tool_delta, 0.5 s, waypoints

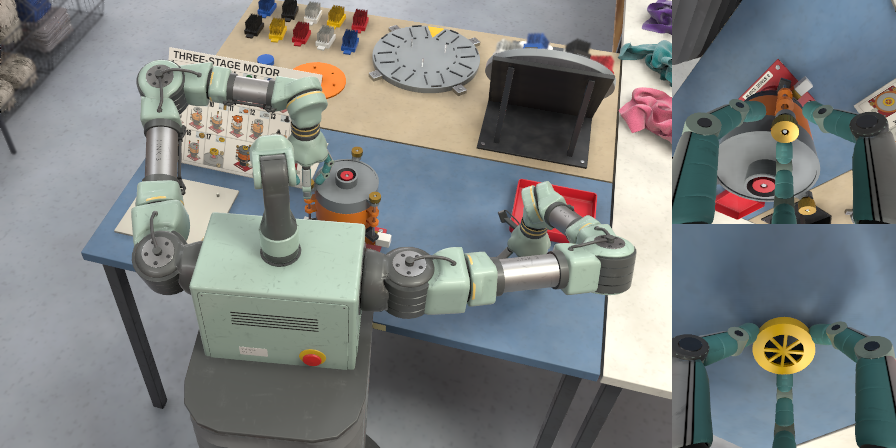R 432 1396 1131, 0 100 0, 100 0 7, 52, tips 0 -34 145, 29 18 145, -30 18 145. L -67 1175 1204, -1 100 0, -87 0 49, 41, tips 0 29 147, 25 -14 147, -25 -14 146. Base. Camera 2211, 0 74 68, 100 0 0

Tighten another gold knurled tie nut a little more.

R500500500500499500485t501517494i474486488m524490491 L499500497500500500497t500499500i499501500m502501500 B500500500
